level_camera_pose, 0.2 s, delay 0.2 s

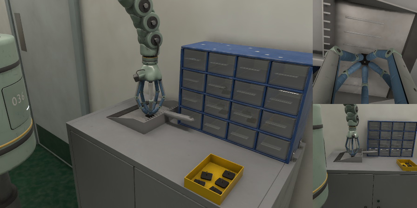R -23 409 915, 0 100 0, -8 0 100, 17, tips 0 -16 191, 14 -5 192, 9 12 191, -9 12 191, -14 -5 191. Camera 1337, 0 38 92, 100 -1 0
R494602479500600500492500600017t500500500i500500500m500500500r500500500l500500500

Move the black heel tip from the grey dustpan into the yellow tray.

R494604479500600500492500600018i499500500
